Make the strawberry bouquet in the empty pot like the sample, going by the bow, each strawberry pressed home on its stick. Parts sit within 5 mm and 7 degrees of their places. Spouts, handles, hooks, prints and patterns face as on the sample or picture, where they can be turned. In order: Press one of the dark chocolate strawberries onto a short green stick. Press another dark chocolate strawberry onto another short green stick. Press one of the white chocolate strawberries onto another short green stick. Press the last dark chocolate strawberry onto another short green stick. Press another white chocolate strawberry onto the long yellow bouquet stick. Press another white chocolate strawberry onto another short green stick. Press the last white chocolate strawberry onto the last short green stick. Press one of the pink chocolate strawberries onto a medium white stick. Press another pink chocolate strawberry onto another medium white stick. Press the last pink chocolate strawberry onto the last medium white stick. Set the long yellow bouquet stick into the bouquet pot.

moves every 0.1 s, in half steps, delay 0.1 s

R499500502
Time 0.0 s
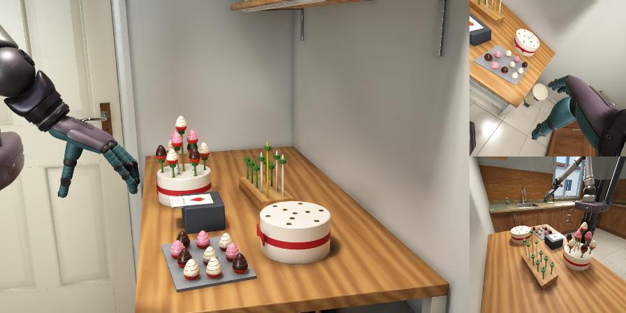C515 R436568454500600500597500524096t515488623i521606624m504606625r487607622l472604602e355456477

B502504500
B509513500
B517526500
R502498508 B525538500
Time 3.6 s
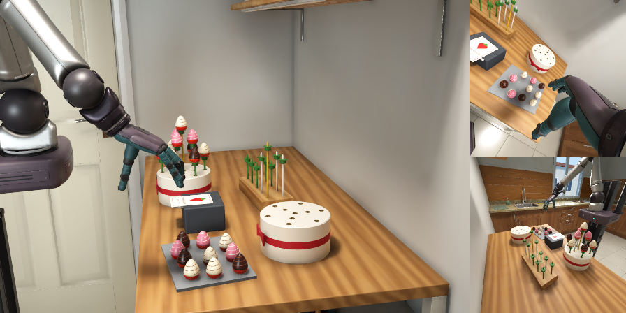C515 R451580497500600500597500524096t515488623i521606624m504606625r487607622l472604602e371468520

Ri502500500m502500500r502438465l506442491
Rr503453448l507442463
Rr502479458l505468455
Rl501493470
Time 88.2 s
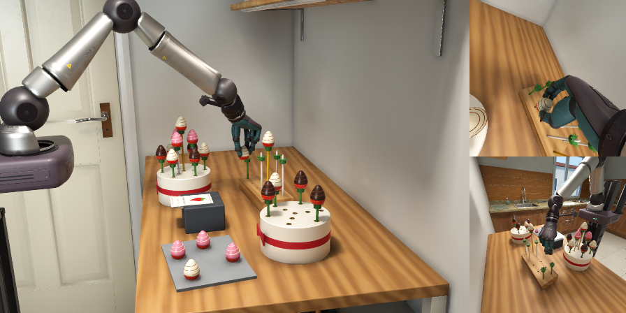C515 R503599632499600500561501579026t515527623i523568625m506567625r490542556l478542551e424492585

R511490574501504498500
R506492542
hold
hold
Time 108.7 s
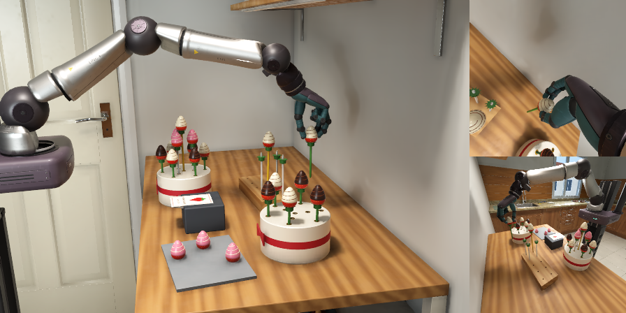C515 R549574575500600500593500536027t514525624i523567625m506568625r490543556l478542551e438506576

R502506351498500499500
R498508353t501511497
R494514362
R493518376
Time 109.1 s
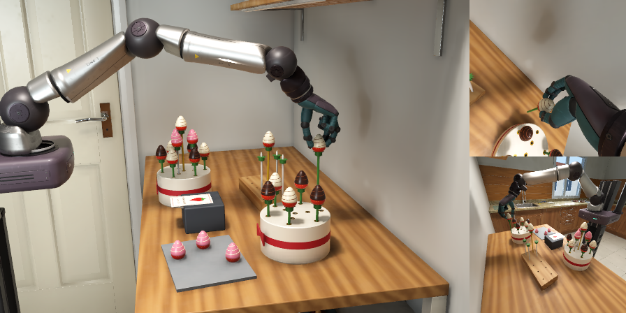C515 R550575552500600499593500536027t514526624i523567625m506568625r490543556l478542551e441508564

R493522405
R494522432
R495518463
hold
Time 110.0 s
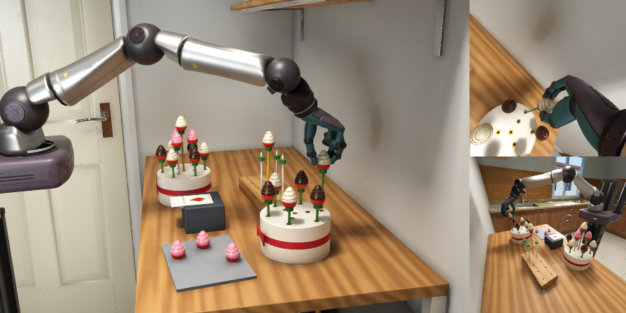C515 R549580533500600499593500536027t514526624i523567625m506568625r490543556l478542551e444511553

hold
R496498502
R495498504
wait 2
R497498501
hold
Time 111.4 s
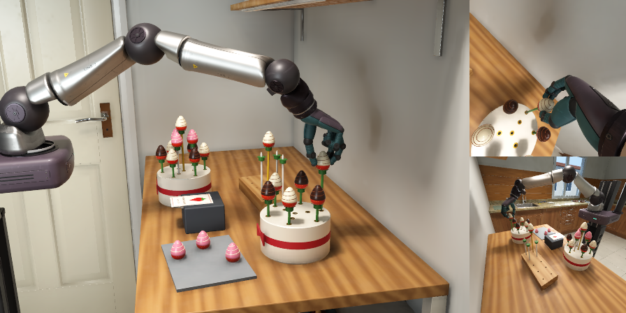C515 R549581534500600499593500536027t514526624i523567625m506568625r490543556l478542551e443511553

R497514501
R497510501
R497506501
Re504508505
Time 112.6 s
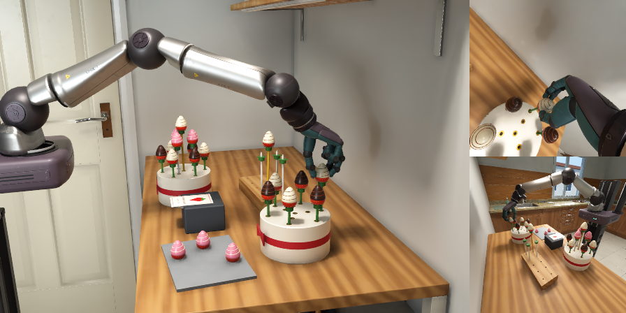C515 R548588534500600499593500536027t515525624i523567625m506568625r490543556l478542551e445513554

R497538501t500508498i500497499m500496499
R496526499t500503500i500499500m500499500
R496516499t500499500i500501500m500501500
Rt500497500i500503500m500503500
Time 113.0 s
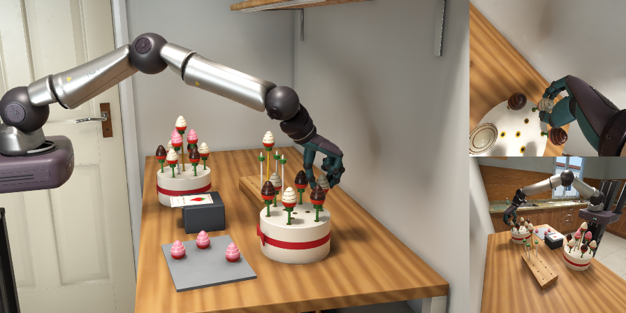C515 R548596534500600499593500536028t515525624i523568625m506569625r490543556l478542551e446516553

Rt500495500i500505500m500505500
Rt500492500i500508500m500508500r500498503l500498504
Rt500494500m500505500r500497504l500499503
Rr500499505l501498506
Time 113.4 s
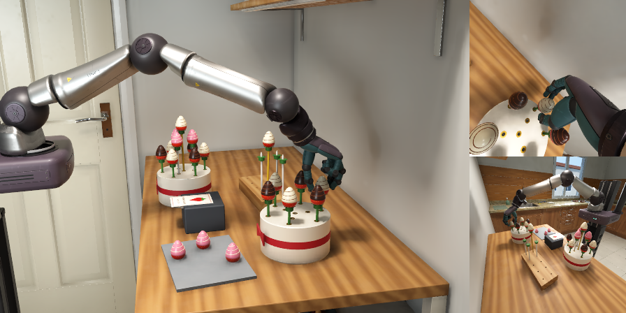C515 R548597534500600499593500536041t515519624i523574625m506576625r490542558l478540553e446517553

Rr500499503
Rl500500503
Rr500500502l500500502
R498494499r500500502
R496472499r500500502
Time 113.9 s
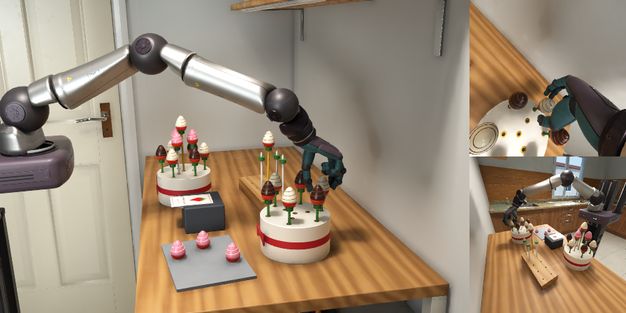C515 R548597534500600499593500536045t515517624i523577625m506577625r490540562l478540558e446517553

R487446498r500500502l501500501
R461418498r500500502e471436519
R432406498r500500502e451406528
R398420495e434386531
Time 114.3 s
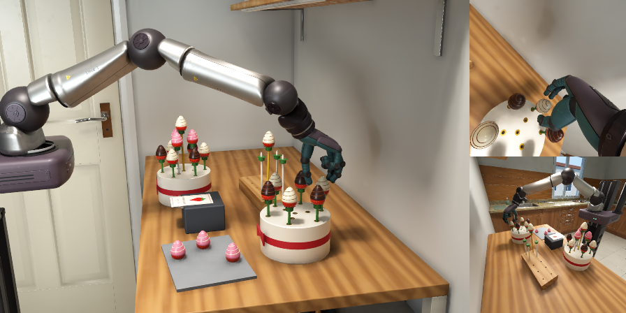C515 R547591534500600499593500536045t515517624i523577625m506577625r490540565l479539559e444512554

R372446495e421382525
R356478494e417390517
R347502496502500501500e418404508
R347520496
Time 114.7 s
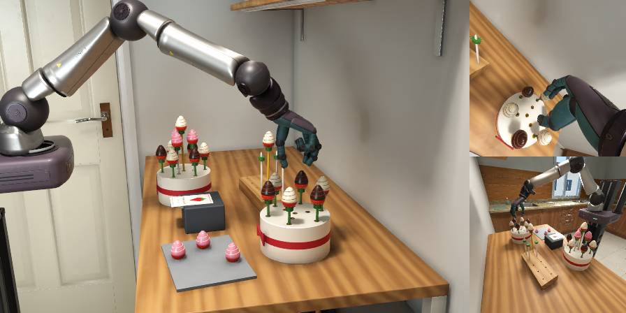C515 R530581533501600499593499536045t515517624i523577625m506577625r490540566l479539559e433494558

R347534496
R350544495
R353554495
R358566493e459466478
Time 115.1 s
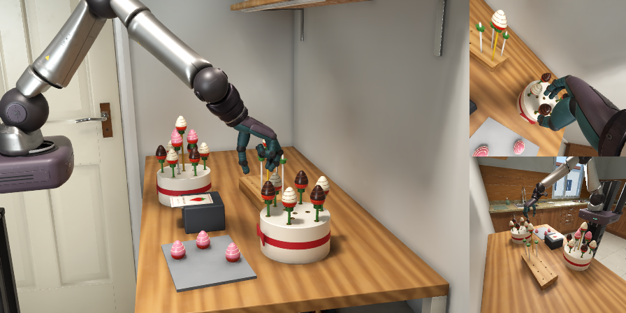C515 R507585533501600500593499536045t515517624i523577625m506577625r490540566l479539559e421482557

R366578496
R379594495
R395606496
R417612496
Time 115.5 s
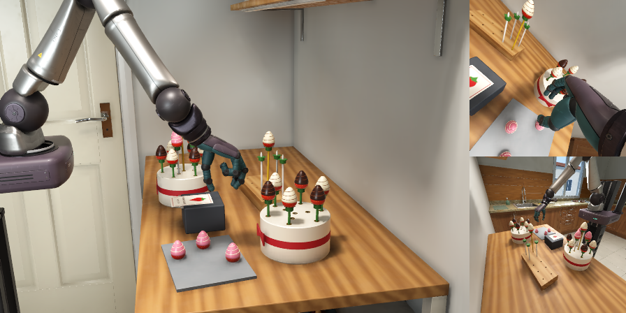C515 R486596532501600500593499536045t515517624i523577625m506577625r490540566l479539559e416477553

R440610497
R463594498
R479572499
R488544500
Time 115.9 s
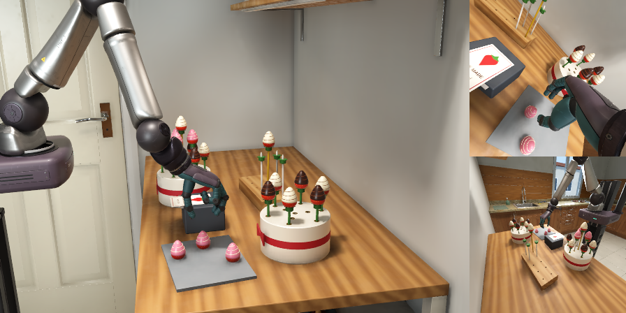C515 R476613532500600500593500536045t515517624i523577625m506577625r490540566l479539559e423483548

hold
R497508501
hold
hold
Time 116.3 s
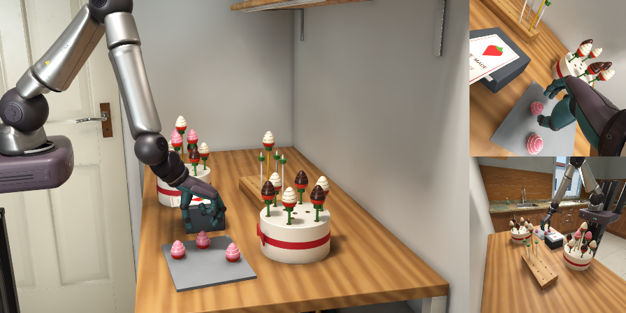C515 R474619532500600500593500536045t515517624i523577625m506577625r490540566l479539559e427487547

hold
R497528501
R497554501
R497566501
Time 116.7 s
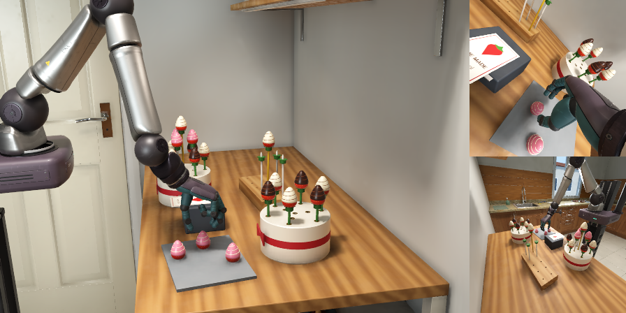C515 R474620532500600500593500536045t515517624i523577625m506577625r490540566l479539559e427488547

R500556500t500506500i500495500m500494500
R498536499500500500500t500512500i500488500m500488500
R497520501t500512500m500488500
Rt501502500i500499500m500499500
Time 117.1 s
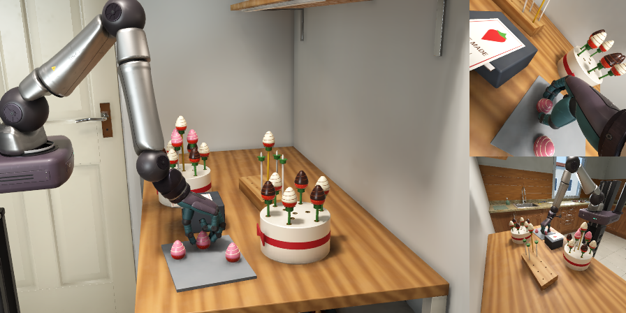C515 R475629532500600500593500536030t515524624i523569625m506569626r490540566l479539559e433495546

Rt501506498i500500499m500499498r500500499l500500499
Rt501513496i499497498m500496497r500500497l500500497
Rt501516496i499494499m500493498
Rt501514497m500493498r500500497
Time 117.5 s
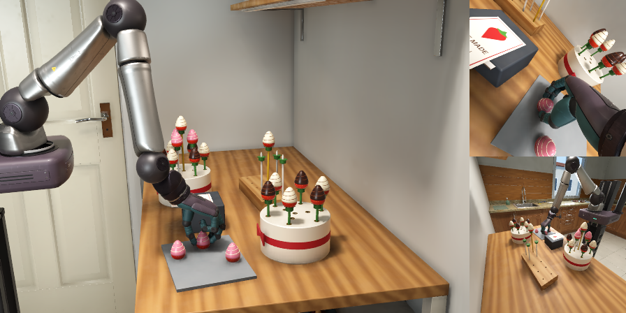C515 R474629532500600500593500536028t515526624i523568625m506568624r490540564l479539558e434496546

Rt501515497i499493499m500492498r500500497l501501498
Rl501501498
Rt501515496r500500497l501501498
R498500499l500500498
R499490502i500494498r500501497l500500498
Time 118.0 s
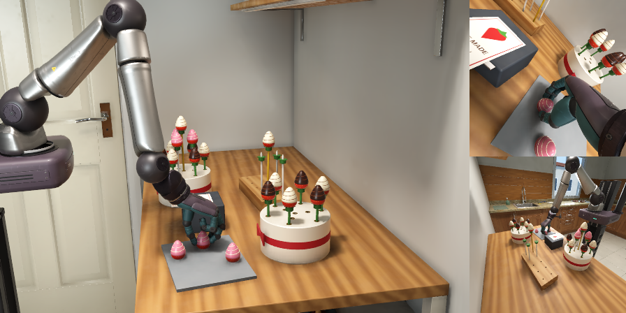C515 R475629532500600500593500536027t515526624i523568625m506568625r490540560l479540555e434496546

R501476503
R508462510r500501498l500501498
R520452518
R539444535
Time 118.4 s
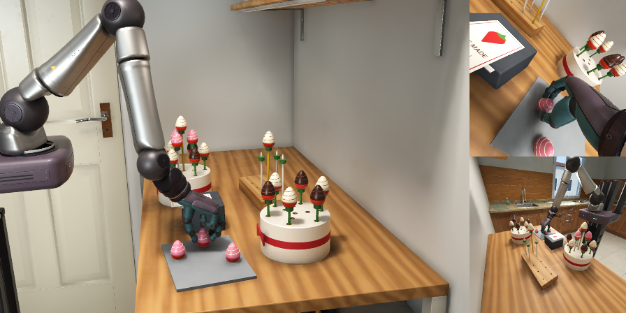C515 R475627532500600500593500536027t515526624i524568625m506568625r490541558l479541552e432494546

R559436553r499501499l500501499
R575430568499500502500
R587428579
R593428585
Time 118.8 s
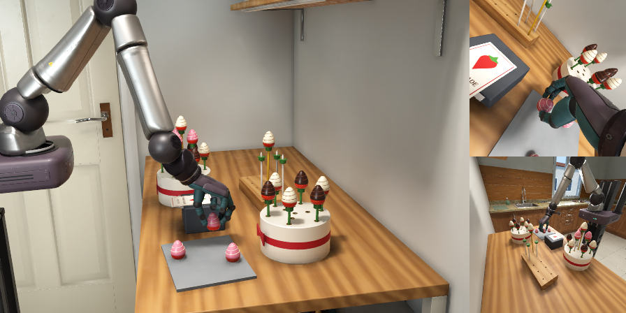C515 R481619538500600500593500536027t515526624i524568625m506568625r490542556l478542551e428488550

R596430587
R599432589500500500500e493498562
R599434589
R599436589
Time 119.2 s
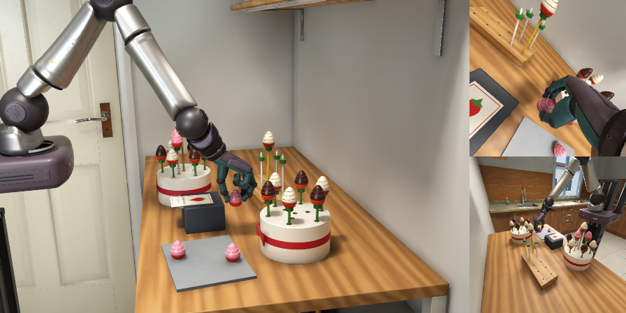C515 R497608552499600499593501537027t515526624i524568625m506568625r490542556l478542551e425485558

R598438591
R598438591
R598438591500502500500
R598440591e518550581
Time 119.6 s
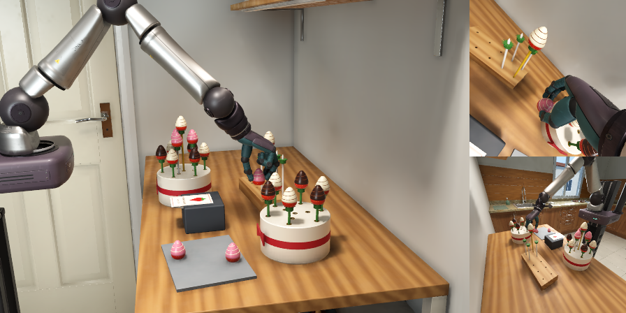C515 R513598566499600499593501537027t515526624i524568625m506568625r490542556l478542551e425488569

R597440592
R593442595499500502500
R584446598
R567454594
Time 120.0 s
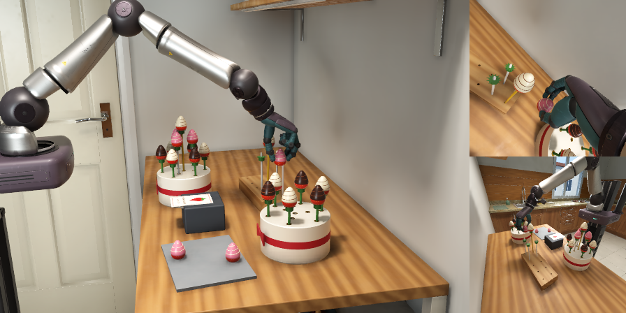C515 R529589580498600499593502536027t515526624i524568625m506568625r490542556l478542551e428495581

R547464588
R525476583501500498500
R506486578
R486496572
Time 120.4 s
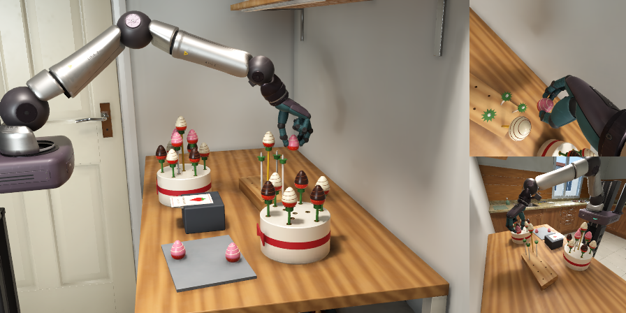C515 R538583594497600499593503536027t515526624i524568625m506568625r490542556l478542551e431503588

R469504566502500497500
R456512557e466486540
R447518549502500497500
R449522538
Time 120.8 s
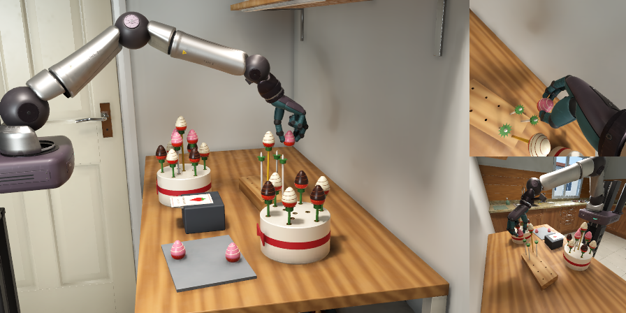C515 R535583605499600500593501536027t515526624i524568625m506568625r490542556l478542551e428502593

R454520530
R467514517
hold
hold
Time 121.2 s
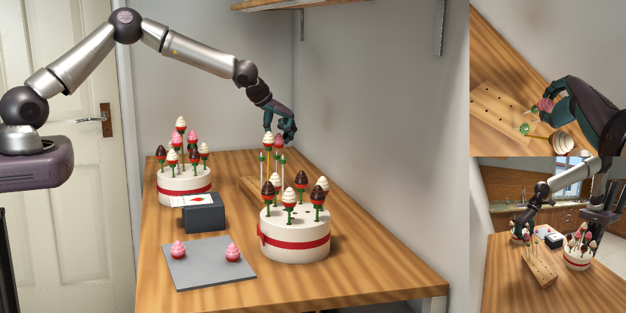C515 R529586611500600500593500536027t515526624i524568625m506568625r490542556l478542551e423500597

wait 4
R501496496
hold
hold
R499498494
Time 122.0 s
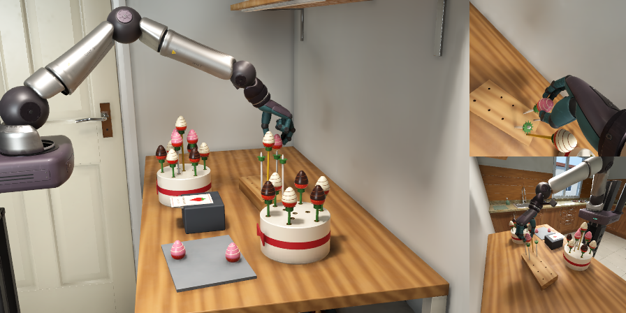C515 R528587611499600500593501536027t515526624i524568625m506568625r490542556l478542551e422499597

hold
hold
hold
R498504499
R498512499
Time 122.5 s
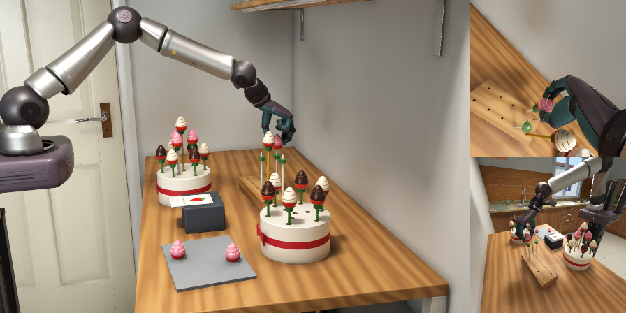C515 R528587611499600500593501536027t515526624i524568625m506568625r490542556l478542551e423499597

R498524499
R499534497
R499536497
R497534498
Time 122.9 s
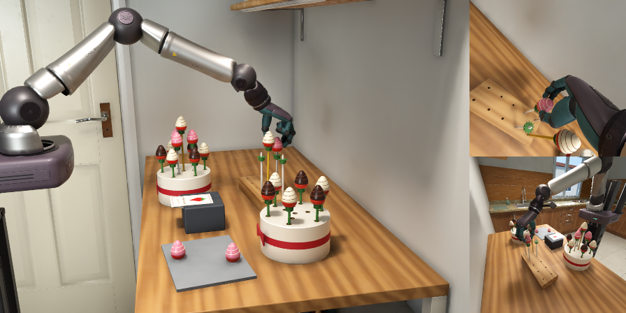C515 R528589611499600500593501536027t515526624i524568625m506568625r490542556l478542551e423500597

R497524498
hold
R498514496500500500500
hold
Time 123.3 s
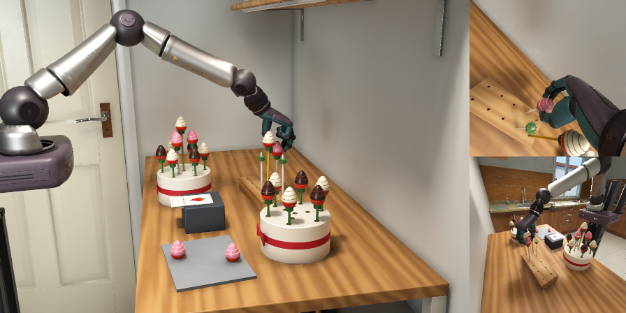C515 R528593611500600500593500536027t515526624i524568625m506568625r490542556l478542551e425501597

hold
hold
R495488497
R495460497
R495428497
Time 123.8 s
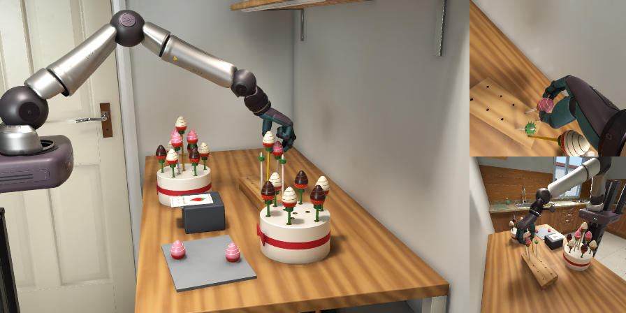C515 R528593611500600500593500536027t515526624i524568625m506568625r490542556l478542551e425501597

R501400496e472472503
R513388487501500496500
R531390478500500493500
R551398452499500490500
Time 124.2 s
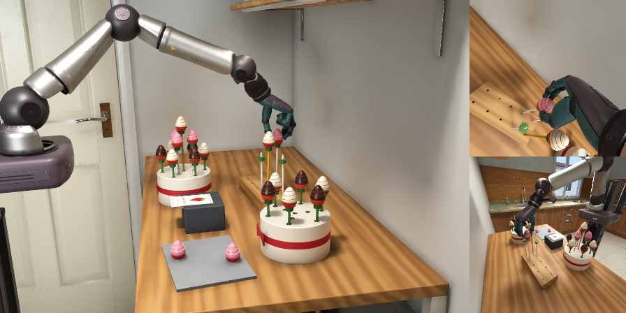C515 R528581611500600500593500536027t515526624i524568625m506568625r490542556l478542551e421497597

R562410423500500488500
R559422395499500490500
R548432376499500490500
R536438365498500492500e524488437
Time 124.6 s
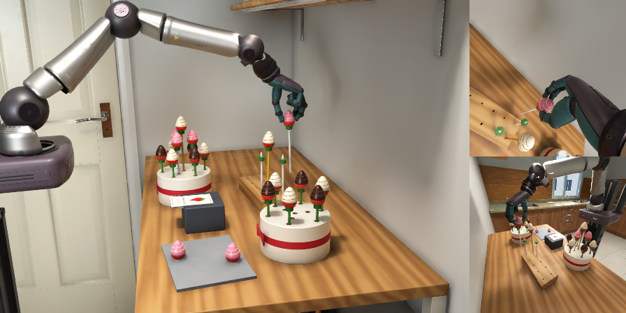C515 R537566602506600500593495536027t515526624i524568625m506568625r490542556l478542551e424496591

R523444359497500493500
R515446357
R510450356497500498500
R507452354
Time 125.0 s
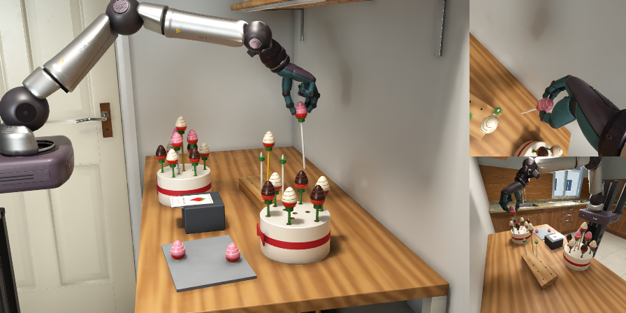C515 R542557581509600498593492536027t515526624i524568625m506568625r490542556l478542551e427493581

R507454354
R502460355497500501500e521502432
R496468364498500503500e520508437
R485486380498502506500
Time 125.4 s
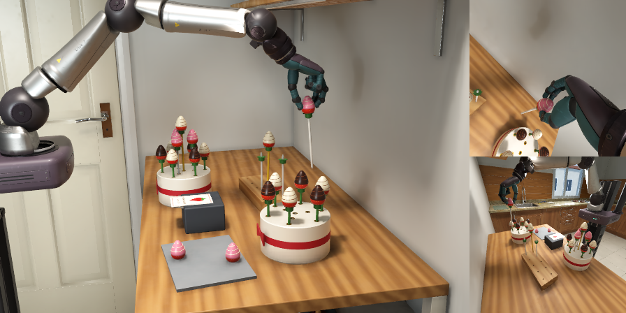C515 R544550559510599497593492537027t515526624i524568625m506568625r490542556l478542551e429492569

R476506398502502508500
R472534419502500511500
R472560434504500512500
R483582446502500511500
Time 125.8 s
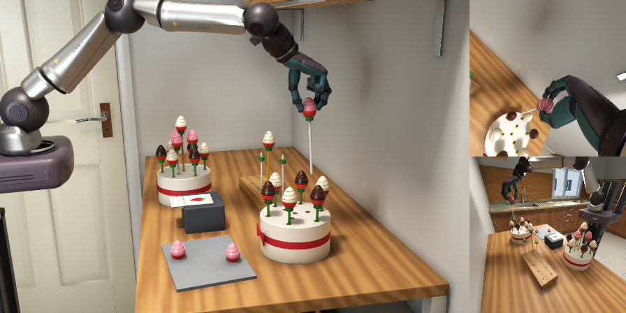C515 R541550542506600497593496536027t515526624i524568625m506568625r490542556l478542551e431492562

R493592452505500508500
R502582463
R506564473
R505538484t502515496i498493498m500493498r500501499
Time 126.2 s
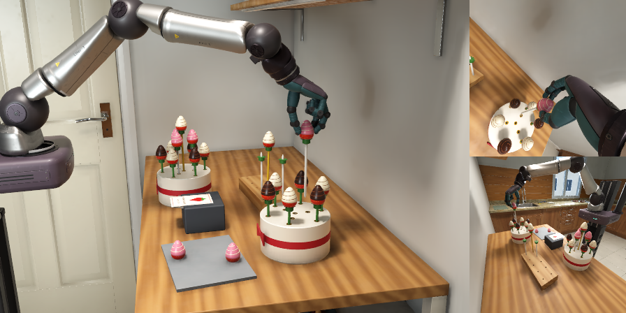C515 R539563534501600499593500536027t515526624i524568625m506568625r490542556l478542551e435496556

hold
hold
hold
hold
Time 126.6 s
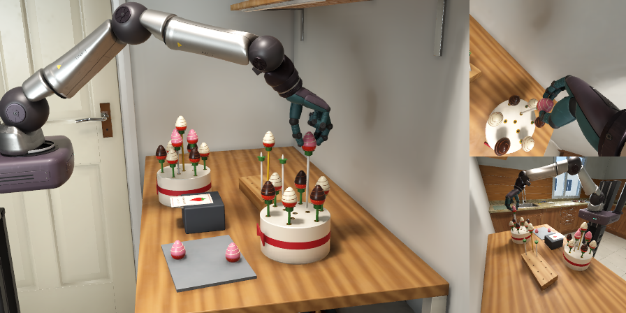C515 R540568532501600500593500536027t515526624i523568625m506568625r490543556l478542551e436498555

hold
hold
hold
R496500502
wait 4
R499498497
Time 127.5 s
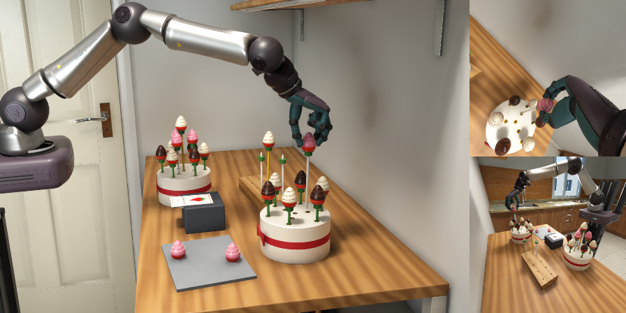C515 R540568532501600500593499536027t515526624i523568625m506568625r490543555l478542551e436498555

R502500494
R503504492
R502508494
R501512496
R499512497
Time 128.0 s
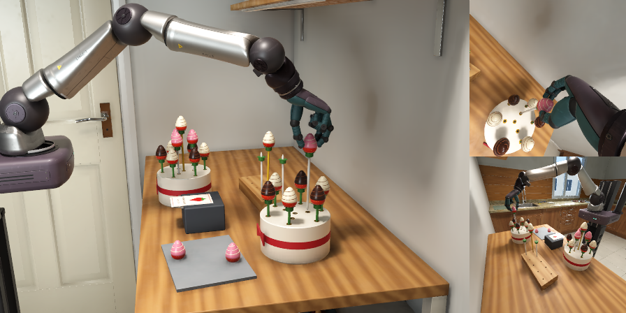C515 R540569531501600500593500536027t515526624i523568625m506568625r490543555l478542551e437499554

R498514499e507512504
R498512499
R497508501
hold
